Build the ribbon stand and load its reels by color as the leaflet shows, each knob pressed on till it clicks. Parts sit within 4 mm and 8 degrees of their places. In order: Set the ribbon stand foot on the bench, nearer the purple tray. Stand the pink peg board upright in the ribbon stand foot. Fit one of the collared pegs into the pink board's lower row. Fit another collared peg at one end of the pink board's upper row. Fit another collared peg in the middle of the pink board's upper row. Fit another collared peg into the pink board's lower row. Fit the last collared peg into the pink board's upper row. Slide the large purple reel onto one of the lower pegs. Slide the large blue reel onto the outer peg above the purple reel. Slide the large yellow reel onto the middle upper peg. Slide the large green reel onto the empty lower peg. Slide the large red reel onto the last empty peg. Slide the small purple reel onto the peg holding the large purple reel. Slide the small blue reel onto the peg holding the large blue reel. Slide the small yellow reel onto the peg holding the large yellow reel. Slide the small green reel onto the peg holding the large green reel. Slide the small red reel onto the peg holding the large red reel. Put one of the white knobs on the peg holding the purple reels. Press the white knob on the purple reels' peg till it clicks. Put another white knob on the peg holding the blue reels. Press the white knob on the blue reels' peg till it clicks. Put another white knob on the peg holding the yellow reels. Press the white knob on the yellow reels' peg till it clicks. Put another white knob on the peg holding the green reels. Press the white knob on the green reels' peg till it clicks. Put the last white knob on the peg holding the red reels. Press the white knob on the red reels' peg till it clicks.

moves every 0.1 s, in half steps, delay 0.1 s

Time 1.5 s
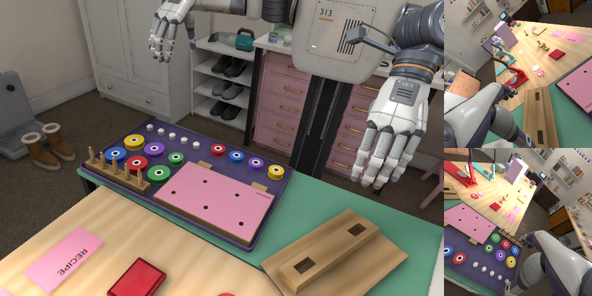C537 R472562434500600500450500414096t515488623i521606624m504606625r487607622l472604602e459547528 L562573348500600500550500587096t515512623i521394624m504394625r487393622l472396602e653553372

hold
B500495503
B500481512
B500466521
B499457527
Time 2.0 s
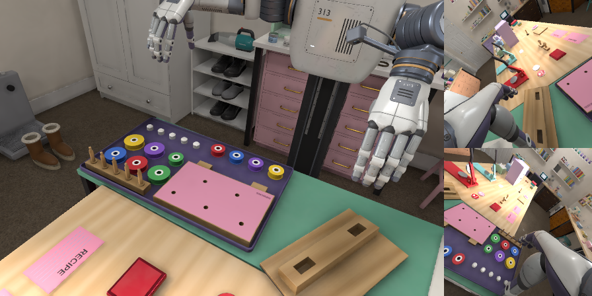C537 R471562433499600500452500412096t515488623i521606624m504606625r487607622l472604602e457547527 L562574348499600500548500588096t515512623i521394624m504394625r487393622l472396602e652553374

B499460524
B499473517
hold
hold
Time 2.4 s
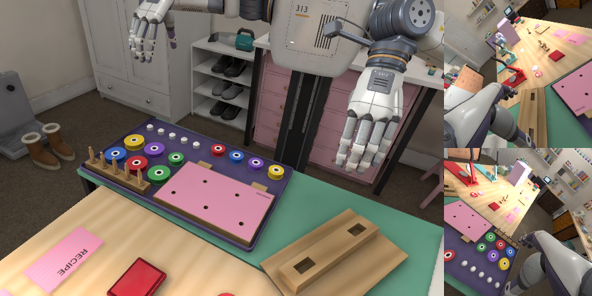C537 R460562434501600500457500410096t515488623i521606624m504606625r487607622l472604602e441547526 L557573355500600500543500590096t515512623i521394624m504394625r487393622l472396602e647553386

hold
hold
hold
hold
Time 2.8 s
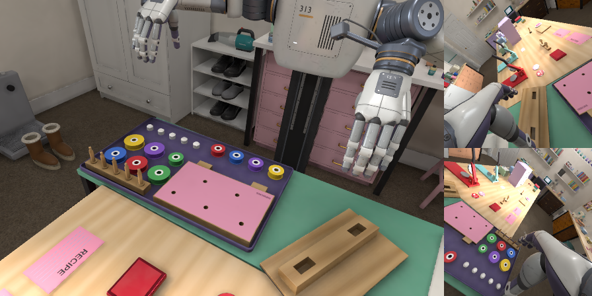C537 R462562433500600500457500410096t515488623i521606624m504606625r487607622l472604602e442547525 L559574354500600500543500590096t515512623i521394624m504394625r487393622l472396602e648553386

hold
hold
L498508492500492500500t500491501i500509501m500509500r500510500l500507504
L491518486500482500500t500489501i500512501m500512500r500512500l500509505
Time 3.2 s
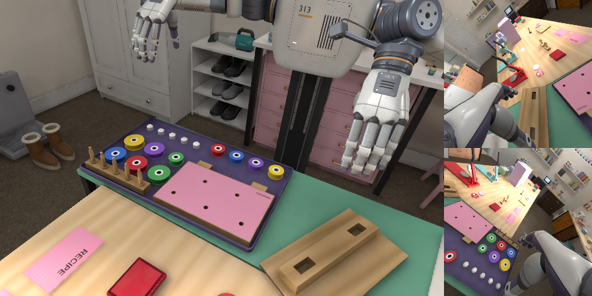C537 R462562433500600500457500410096t515488623i521606624m504606625r487607622l472604602e442547526 L559574354500600500542500591096t515512623i521395624m504394625r487393622l472396602e647553386

L487530478500472500500t500488501i500514501m500512500r500512500l501509504
L485536471500466500500t500497500i500501500m500499500
L486538466500464500500t500488501i500505501m500503500r500506500l500504502
L486540466500462500500t500496500i500503500m500505500
